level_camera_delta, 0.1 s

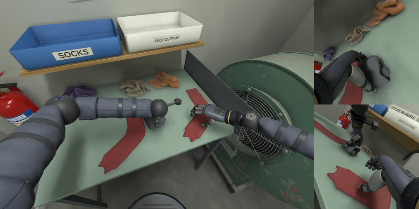R 209 543 375, -39 88 26, -73 -47 50, 62, tips 15 8 124, 21 85 125, 4 85 125, -12 86 122, -28 88 109. L -25 568 410, 0 100 0, 42 0 -91, 96, tips 15 12 123, 21 -105 124, 4 -107 126, -12 -107 122, -28 -105 102. Base. Head 0 49. Camera 1401, 0 75 66, 100 0 0

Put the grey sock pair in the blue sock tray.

R500500500500500500499t500499500r500501500l500500500 L500512500t500499500i500500500m500500500r500500500l500500500 B500500500 E501499
